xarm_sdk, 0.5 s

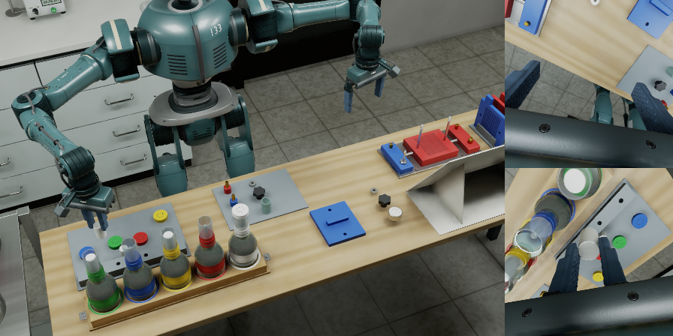R 527 -385 1071, 0 0 -100, -56 -83 0, 24. L 371 420 1119, 1 0 -100, 29 -96 1, 110. Base. Camera 1576 -302 2169, -69 22 -69, 33 94 -3
right.set_servo_cartesian([526.9, -384.8, 1070.7, -179.8, 0.2, -33.7])
right.set_gripper_position(187)
left.set_servo_cartesian([371.3, 419.9, 1119.2, 179.7, -0.5, 17.0])
left.set_gripper_position(850)
base.move(0.0, 0.0, 0.0)

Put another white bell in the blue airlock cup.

right.set_servo_cartesian([582.1, -327.0, 1087.7, -179.8, 0.1, -33.7])
right.set_gripper_position(160)
left.set_servo_cartesian([371.4, 420.0, 1119.1, 179.7, -0.4, 17.0])
